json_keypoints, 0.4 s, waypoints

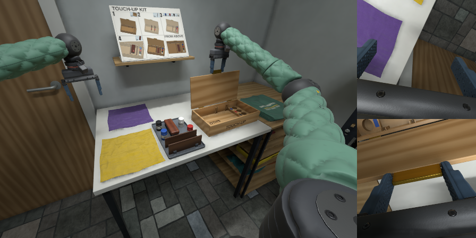R 753 -782 291, 0 0 -100, 16 99 0, 70. L 904 -66 247, 0 0 -100, 0 100 0, 110. Base. Head -35 32. Camera 137 -58 521, 69 -48 -54, -57 -82 0
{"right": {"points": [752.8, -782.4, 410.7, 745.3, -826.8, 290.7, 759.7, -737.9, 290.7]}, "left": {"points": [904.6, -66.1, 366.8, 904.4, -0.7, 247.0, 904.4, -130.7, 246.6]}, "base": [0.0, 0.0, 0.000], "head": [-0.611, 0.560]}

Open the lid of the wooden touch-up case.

{"right": {"points": [756.2, -782.4, 410.8, 749.6, -824.4, 290.9, 763.2, -740.6, 290.8]}, "left": {"points": [904.4, -66.3, 366.9, 904.3, -0.9, 247.1, 904.4, -130.9, 246.7]}, "head": [-0.609, 0.560]}
